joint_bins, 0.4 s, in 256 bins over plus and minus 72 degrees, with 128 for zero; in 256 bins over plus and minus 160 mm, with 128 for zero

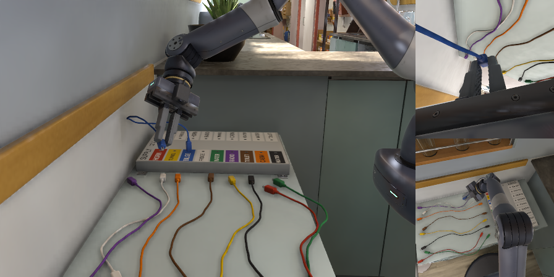R joints 9 55 61 47 70 25, 652 56 137, 13 67 -73, -78 -39 -50, 13. Torso joints 382. Base. Camera 514 871 383, 5 -96 -29, -100 -6 0

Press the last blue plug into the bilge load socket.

143 123 126 122 128 80 0 128 128 128 128
